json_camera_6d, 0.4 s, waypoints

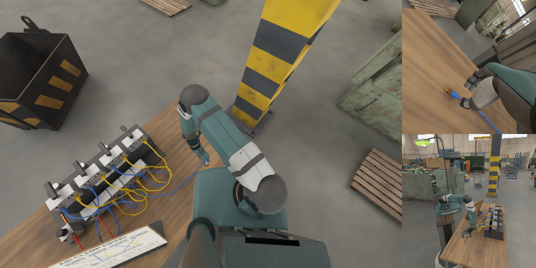R 11 166 965, -7 52 85, 70 63 -33, 28, tips 15 25 124, 21 68 125, 4 68 125. Base. Head 3 63. Camera 1811, 0 -45 -89
{"arm": {"position": [0.011, 0.166, 0.965], "rotation": [0.714, -0.572, 0.405, 0.697, 0.635, -0.332], "gripper": 0.028, "thumb": [0.015, 0.025, 0.124], "index": [0.021, 0.068, 0.125], "middle": [0.004, 0.068, 0.125]}, "base": [0.000, 0.000, 0.000], "head": [0.051, 1.100]}

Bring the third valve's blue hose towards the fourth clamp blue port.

{"arm": {"position": [0.011, 0.185, 1.004], "rotation": [0.714, -0.571, 0.406, 0.697, 0.635, -0.332], "gripper": 0.028, "thumb": [0.015, 0.025, 0.124], "index": [0.021, 0.069, 0.125], "middle": [0.004, 0.069, 0.125]}, "base": [0.000, 0.000, 0.000], "head": [0.051, 1.100]}
